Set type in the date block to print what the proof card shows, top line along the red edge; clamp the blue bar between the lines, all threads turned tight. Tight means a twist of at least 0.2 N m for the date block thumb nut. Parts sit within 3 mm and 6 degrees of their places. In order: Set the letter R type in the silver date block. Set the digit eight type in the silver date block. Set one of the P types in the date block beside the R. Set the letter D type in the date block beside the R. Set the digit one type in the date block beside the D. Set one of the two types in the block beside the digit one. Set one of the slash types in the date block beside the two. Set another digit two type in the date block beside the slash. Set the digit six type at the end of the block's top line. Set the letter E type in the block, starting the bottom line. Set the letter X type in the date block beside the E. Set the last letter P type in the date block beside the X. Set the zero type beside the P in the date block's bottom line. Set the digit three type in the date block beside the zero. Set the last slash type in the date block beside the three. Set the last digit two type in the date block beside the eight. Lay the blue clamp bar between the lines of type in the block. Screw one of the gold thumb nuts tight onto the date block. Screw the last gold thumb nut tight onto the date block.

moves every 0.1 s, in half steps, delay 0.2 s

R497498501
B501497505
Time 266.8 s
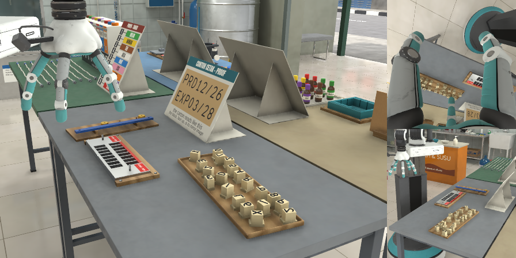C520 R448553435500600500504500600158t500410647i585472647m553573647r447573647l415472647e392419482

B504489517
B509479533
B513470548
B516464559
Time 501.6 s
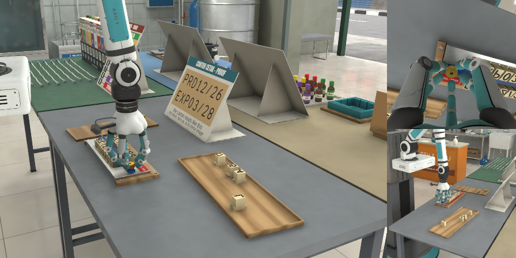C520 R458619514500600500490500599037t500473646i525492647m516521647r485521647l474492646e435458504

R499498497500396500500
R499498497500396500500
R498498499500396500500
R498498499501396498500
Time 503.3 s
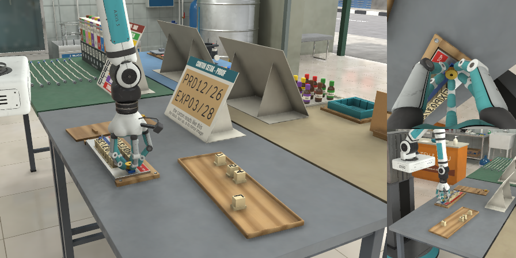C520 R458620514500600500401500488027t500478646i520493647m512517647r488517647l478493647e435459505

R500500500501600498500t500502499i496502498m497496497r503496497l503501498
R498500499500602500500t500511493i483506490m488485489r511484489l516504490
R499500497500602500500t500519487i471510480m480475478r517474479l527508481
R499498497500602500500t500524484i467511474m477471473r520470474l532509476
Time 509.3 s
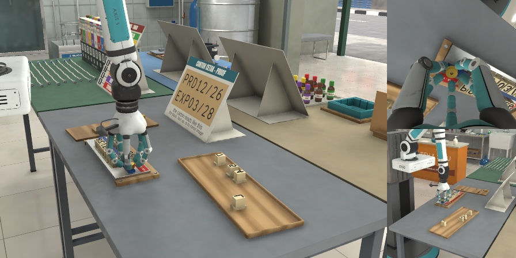C520 R458620514500600500478500597037t500474646i525491647m516521647r485522646l475492646e435458504

R499498497500396500500
R499498497500396500500
R498498496500396500500
R498498499500396500500
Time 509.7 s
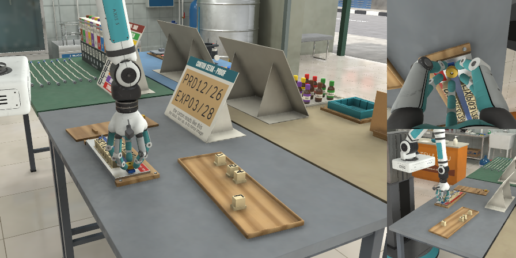C520 R458620514500600500415500553037t500474646i525491647m516521647r485522646l475492646e435458504

R498498499500396500500
R499498497500424500500
R499498497500466500500
hold
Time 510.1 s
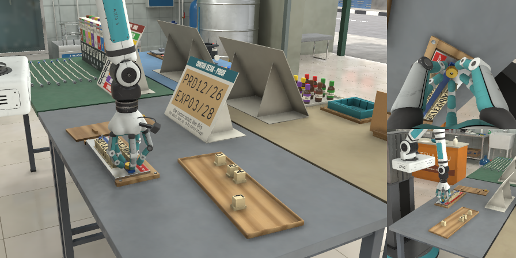C520 R458620514500600500401500485037t500474646i525491647m516521647r485522646l475492646e435458504

hold
R498504499501502498500t500501500i498501500m499498500r500499500l502501500
R498506499501506498500t500504500i495502500m497496500r502496500l505501500
R498504496500512500500
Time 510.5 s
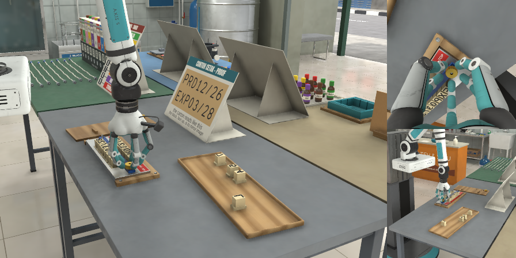C520 R458620515500600500402500482036t500474646i525491647m515521647r485522646l475492647e435459504

R499500497500522500500t500504500i495502500m497496500r503496500l505501500
R499500497500552500500t500504500i494502500m497496500r503496500l505502500
R498500499500584500500t500504500i495502500m497496500l505502500
R498498499500600500500t500504500m499500499r503496500l502501499
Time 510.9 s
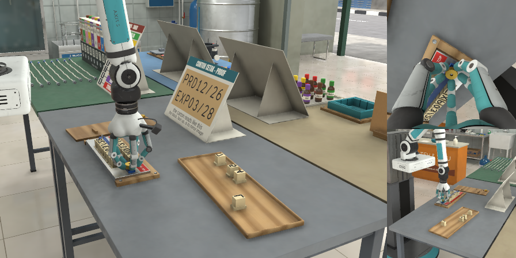C520 R458621514500600500400500504027t500479646i519493647m513517647r487517646l480493647e436459505

R498498499500602500500t500501499i496503497m497497498r501498498l503501498
R498500499500602500500t500510494i482507489m489486490r509487491l517505490
R498500499500602500500t500519488i471511479m482476481r516477481l528509481
R498498499501602498500t500524485i466513473m480472475r519473476l533511475
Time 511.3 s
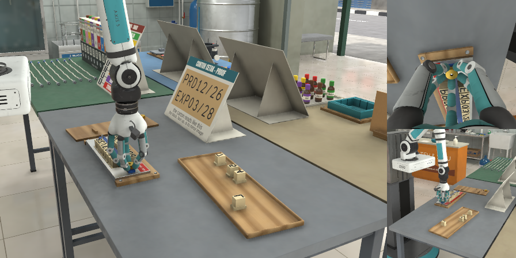C520 R458621514500600500430500572023t500481646i518493647m511516646r489516646l481494646e436459505

R499496497501602498500m481473476
R499496497500602500500t500522486r518474478
R500496500500602500500r518473477
R500496500500602500500m481472476r517473477
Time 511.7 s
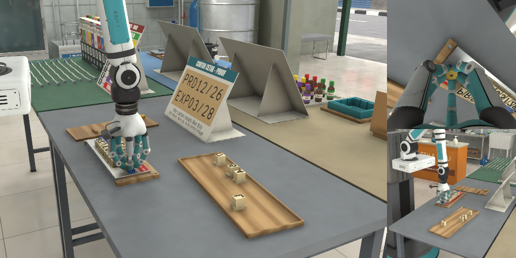C520 R458621514500600500500500600020t500482645i516493646m510515646r490516645l483494646e436459505

R498496499501602498500i468514474
R499496497501602498500
R501496498500602500500
R501496498500602500500
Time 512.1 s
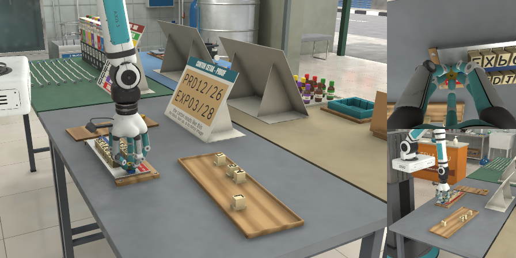C520 R458621514500600500570500572020t500482645i516493646m511515646r490515645l483494646e436459505

R499496497501602498500
R499496497501602498500
R499496497500604500500
R499496497500604500500
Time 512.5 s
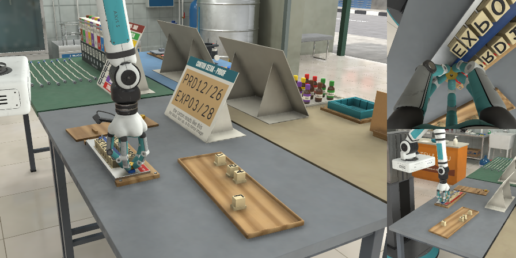C520 R458621514500600500600500503020t500482645i516493646m511515646r490515645l483494646e436459505

R499496497500602500500
R499496497500602500500
R499496497500602500500i468515474m482472476r516473477
R499496497501602498500
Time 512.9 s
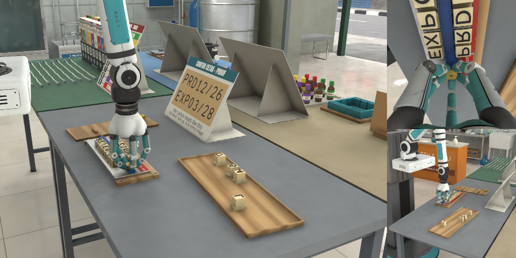C520 R458621514500600500573500432020t500482645i516493646m510515646r490515645l483494646e436460505

R499496497501602498500
R499496497500602500500
R499496497500602500500
R499496497500602500500
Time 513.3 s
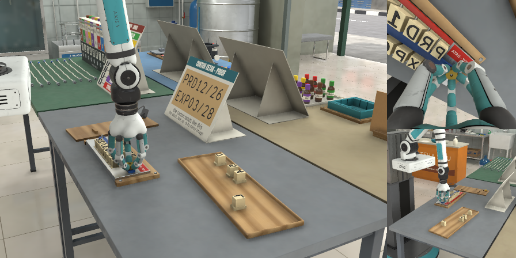C520 R458621514500600500505500400020t500482645i516493646m510515646r489515645l483494646e436460505

R499496497500602500500
R498496499500602500500
R498496499500592500500i468515474r516472477l531512476
R498496499500556500500
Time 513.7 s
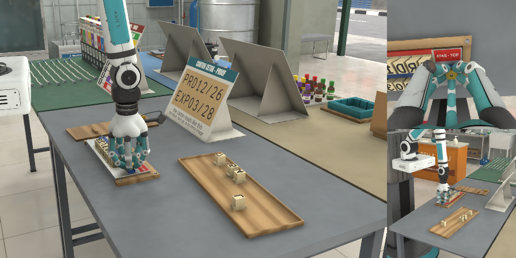C520 R458621514500600500428500431020t500482645i516493646m510515646r489515645l483494646e436460505

hold
Rt500519488i471515478m485474480r514475481l528511480
Rt500517490i474514481m487477483r512478484l525510483
Rt500511494i483509489m492484490r508485491l516507490
